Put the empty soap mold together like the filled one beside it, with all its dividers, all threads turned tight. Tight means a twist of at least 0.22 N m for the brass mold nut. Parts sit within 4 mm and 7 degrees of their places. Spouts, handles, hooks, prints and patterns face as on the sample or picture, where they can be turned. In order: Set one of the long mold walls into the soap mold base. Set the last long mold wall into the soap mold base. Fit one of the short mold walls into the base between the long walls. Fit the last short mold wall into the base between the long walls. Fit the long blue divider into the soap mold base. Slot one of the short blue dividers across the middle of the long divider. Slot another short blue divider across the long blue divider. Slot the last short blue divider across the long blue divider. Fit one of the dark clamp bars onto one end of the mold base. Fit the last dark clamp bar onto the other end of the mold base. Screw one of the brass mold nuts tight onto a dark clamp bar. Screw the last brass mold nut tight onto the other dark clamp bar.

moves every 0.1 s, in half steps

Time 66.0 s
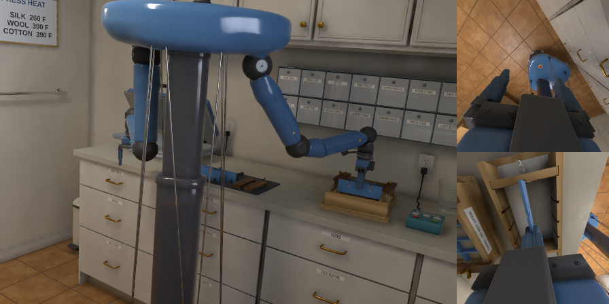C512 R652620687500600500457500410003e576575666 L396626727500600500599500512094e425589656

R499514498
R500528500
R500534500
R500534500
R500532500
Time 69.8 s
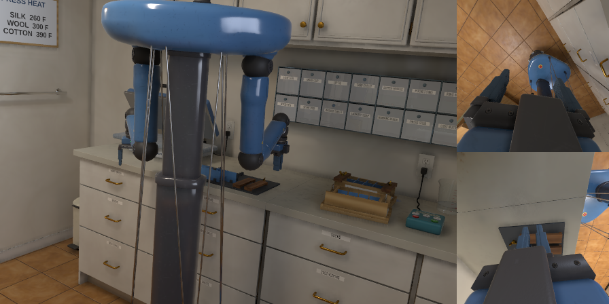C512 R567617728506599509451511414016e530590658 L396626727500600500599500512094e425589656

R401504547502502506500
R402506549
R401508550501502504500
R401510550499502506500
R402510549497502507500
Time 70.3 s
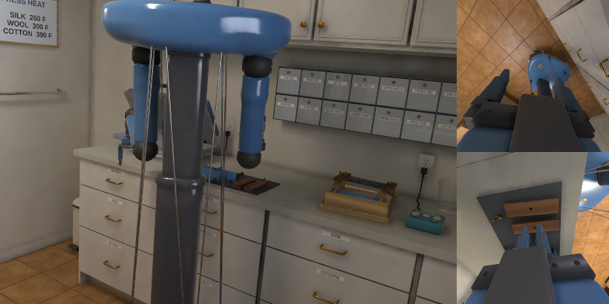C512 R537619742502600509449508415016e528590662 L396626727500600500599500512094e425589656

R404514548496502505500
R407518545492502503500
R419524537491500501500
R437528529491500501500
R458526520494502502500
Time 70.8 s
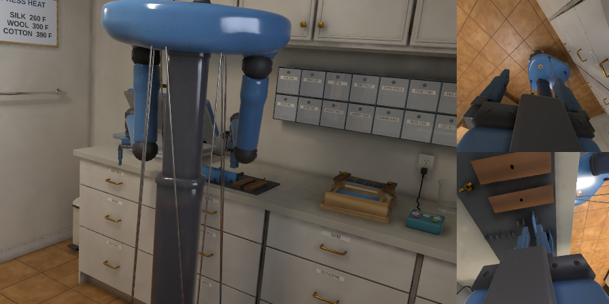C512 R517624752501600502448502415016e525588674 L396626727500600500599500512094e425589656

R478524510
R492516503498500501500
hold
R500500500
hold
hold
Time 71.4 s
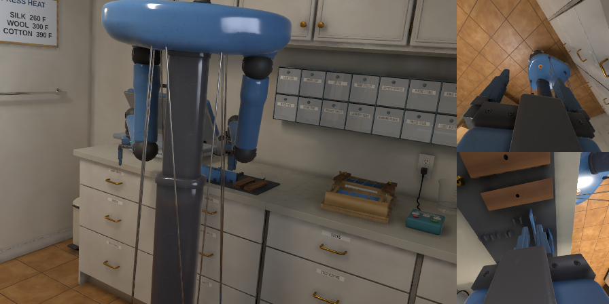C512 R514628753500600500447500415016e524587676 L396626727500600500599500512094e425589656

R498512501
R498526501
R499532498
R502530499
R502524499
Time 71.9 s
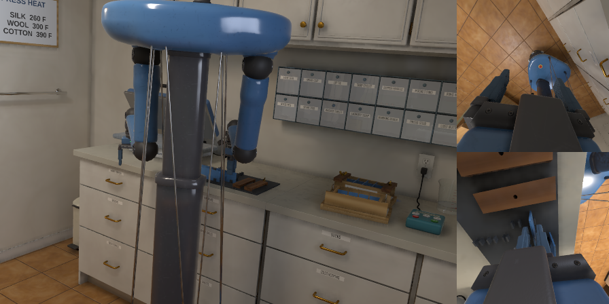C512 R514634753500600500447500415016e524588675 L396626727500600500599500512094e425589656

R500516500
R498510501
hold
R500498500
hold
